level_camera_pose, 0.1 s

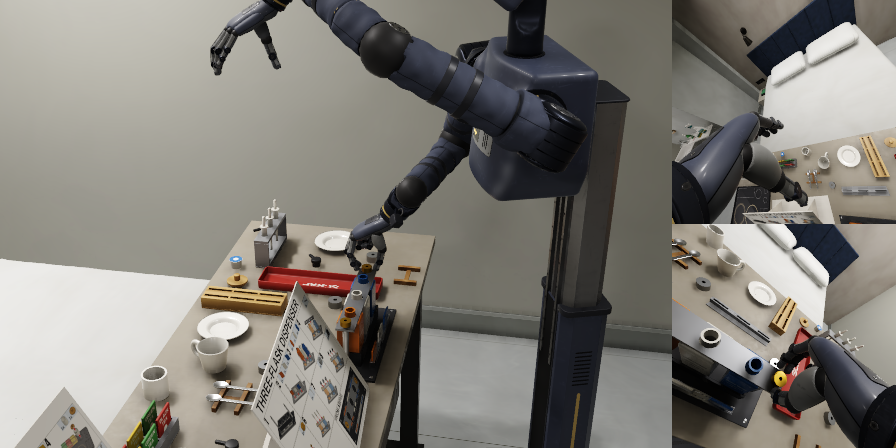R 54 1040 1861, 1 100 1, -97 0 22, 30, tips 15 24 124, 24 70 125, 6 69 125, -10 40 64, -22 39 59. L -190 507 1742, 0 100 0, 99 0 13, 96, tips 15 12 123, 21 -106 124, 4 -106 125, -13 -107 122, -28 -104 102. Base. Camera 1183, -1 45 89, 100 2 0
R513760715501600501403500522030t500500500i500500500m500500500r500500500l500500500 L453627685500600500599500513096t500500500i500500500m500500500r500500500l500500500 B500500500

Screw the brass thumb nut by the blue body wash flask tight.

R513760715501600500401501484021t500508500i500492500m500493500r500500502 L453627686
